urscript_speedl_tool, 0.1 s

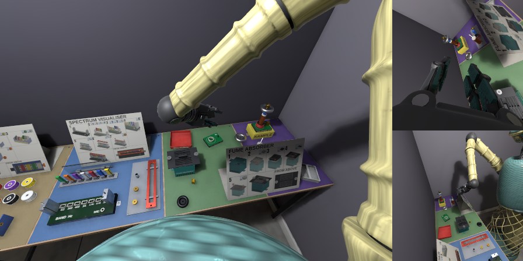R 71 415 484, 62 57 53, -32 81 -50, 42. Base. Head 6 46. Camera 849, 0 72 70, 100 0 0

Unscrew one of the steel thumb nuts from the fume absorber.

speedl(in_tool([-0.079, 0.166, 0.100, -0.74, 0.05, 1.30]), a=5)
rq_move(160)
set_base([0.000, 0.000, 0.00])
set_head([0.00, 0.00])
